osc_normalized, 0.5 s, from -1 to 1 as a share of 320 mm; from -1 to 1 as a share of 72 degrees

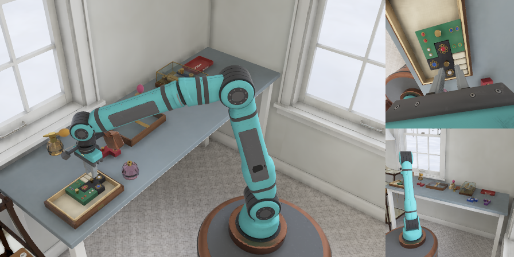R 338 635 838, 1 0 -100, 91 41 1, 25. Base. Camera -862 846 1956, 70 -38 -61, -46 -89 2

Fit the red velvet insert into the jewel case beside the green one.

[0.326, -0.184, 0.064, 0.000, 0.003, -0.010, 0.28, 0.000, 0.000, 0.000]
